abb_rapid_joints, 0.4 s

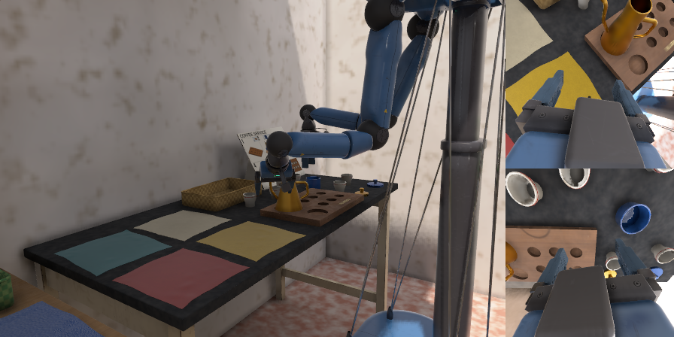R joints -16 15 86 0 -101 4, 508 -90 941, 0 1 -100, 21 -98 -1, 92. L joints 59 -1 96 42 -105 -99, 364 405 946, 45 -50 -74, -75 -67 0, 94. Torso joints 817. Base. Camera -350 1455 1255, 59 -78 -18, -80 -60 -3
T_ROB_R: MoveAbsJ [-16.1,14.8,86.3,0.5,-101.2,3.9], vmax, fine, tool0;
T_ROB_R: g_MoveTo 91.8;
T_ROB_L: MoveAbsJ [58.6,-0.6,96.2,41.8,-105.4,-98.9], vmax, fine, tool0;
T_ROB_L: g_MoveTo 94.0;
Set_torso [816.8];
Set_base [0.0,0.0,0.0];

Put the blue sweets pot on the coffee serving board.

T_ROB_R: MoveAbsJ [-5.5,16.5,78.1,0.0,-94.8,3.0], vmax, fine, tool0;
Set_base [0.0,0.1,0.0];
